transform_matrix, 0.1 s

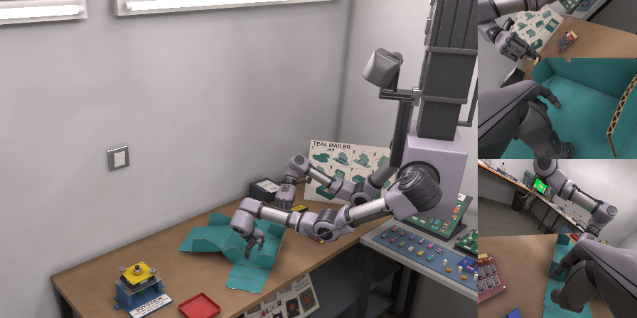R 491 -180 82, -6 22 -97, 10 97 22, 6, tips 8 30 123, 21 59 128, 5 43 74, -11 40 65, -27 37 59. L 592 29 18, 13 -6 -99, 32 95 -2, 42, tips 16 -7 124, 24 -85 125, 5 -44 65, -12 -42 58, -28 -39 52. Base. Camera 226 1564 1119, 25 -88 -40, -96 -28 2
right matrix: -0.993 0.104 -0.062 0.491 0.088 0.970 0.225 -0.180 0.084 0.218 -0.972 0.082; gripper: 0.006; thumb: 0.008 0.030 0.123; index: 0.021 0.059 0.128; middle: 0.005 0.043 0.074; ring: -0.011 0.040 0.065; little: -0.027 0.037 0.059
left matrix: -0.938 0.319 0.134 0.592 0.314 0.947 -0.061 0.029 -0.146 -0.015 -0.989 0.018; gripper: 0.042; thumb: 0.016 -0.007 0.124; index: 0.024 -0.085 0.125; middle: 0.005 -0.044 0.065; ring: -0.012 -0.042 0.058; little: -0.028 -0.039 0.052
base: 0.000 0.000 0.000

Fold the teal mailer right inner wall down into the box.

right matrix: -0.996 0.081 -0.042 0.515 0.065 0.953 0.295 -0.222 0.064 0.291 -0.955 0.083; gripper: 0.011; thumb: 0.012 0.028 0.124; index: 0.022 0.065 0.127; ring: -0.011 0.040 0.066
left matrix: -0.937 0.327 0.126 0.584 0.321 0.945 -0.066 0.030 -0.141 -0.022 -0.990 -0.002; gripper: 0.027; thumb: 0.016 -0.011 0.125; index: 0.024 -0.081 0.126; middle: 0.005 -0.043 0.068; ring: -0.012 -0.042 0.060; little: -0.028 -0.038 0.054
